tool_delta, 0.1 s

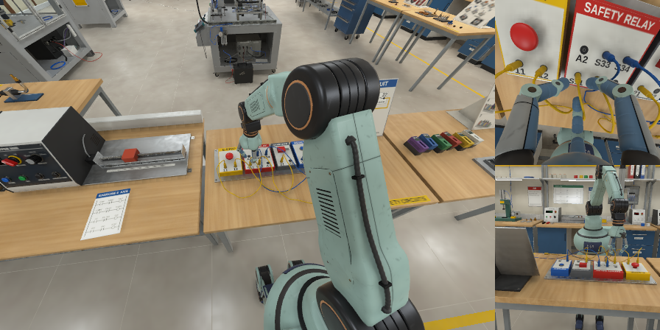R 13 604 486, 0 100 1, 98 0 -18, 31, tips 0 -23 147, 20 12 147, -21 12 147. Base. Camera 716, 0 81 58, 100 0 0

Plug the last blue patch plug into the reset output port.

R500507459501500495499t500500500i500500500m501499500 B500500500
